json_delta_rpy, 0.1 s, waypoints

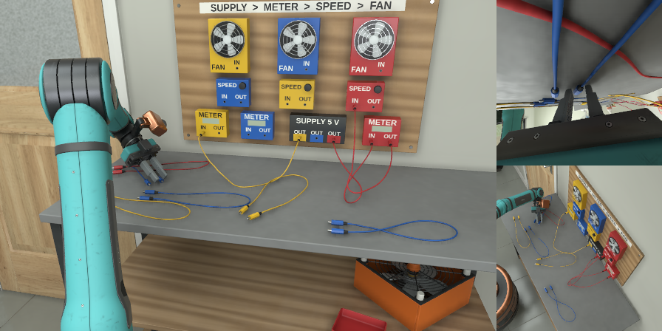R 585 397 16, -1 -76 -65, 100 -1 0, 24. Camera -182 -471 499, 76 53 -37, 57 -82 -2

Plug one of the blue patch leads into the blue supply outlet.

{"arm": {"position": {"x": 0.4, "y": 0.1, "z": -0.8}, "rotation": {"roll": 0.1, "pitch": 0.1, "yaw": 0.3}, "grip": 0.00}}
